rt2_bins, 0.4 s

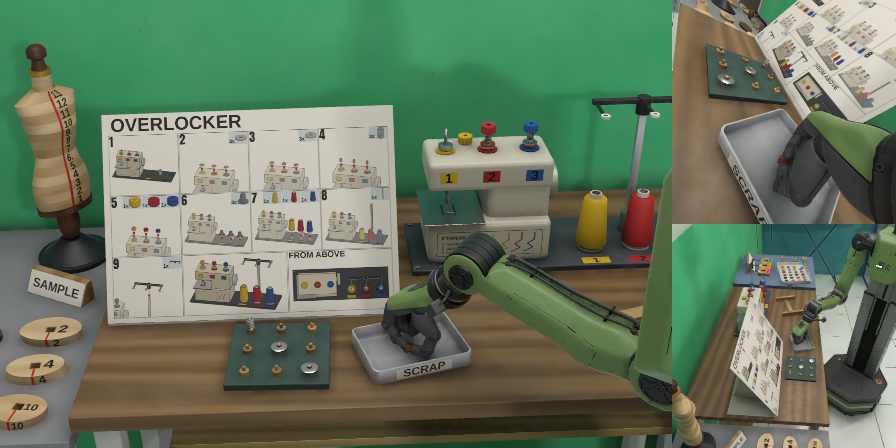R 539 -205 0, 0 0 -100, 99 -15 0, 1, tips 18 34 107, 19 56 107, 6 44 67, -10 41 60. Base. Camera -71 756 856, 54 -69 -48, -80 -60 -3

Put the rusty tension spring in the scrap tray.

0 128 128 128 128 128 128 247 128 125 129 128 132 129 128 128 128 128 128 128 128 128 128
